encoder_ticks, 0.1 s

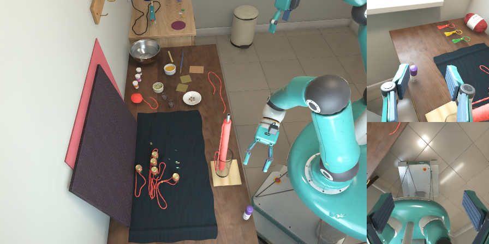R joints -24 32 49 -19 106 20, 504 -131 441, 0 0 -100, 0 -100 0, 96. L joints -14 18 141 -60 92 -7, 265 349 249, -25 84 -48, 94 33 8, 55. Torso joints 516. Camera 156 790 1038, 43 -42 -80, -74 -67 -4
1778,2415,2605,1831,3257,2270,96,1885,2248,3653,1370,3089,1965,55,516

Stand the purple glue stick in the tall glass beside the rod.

1777,2415,2605,1831,3257,2270,96,1982,2252,3644,1377,3028,1974,55,516
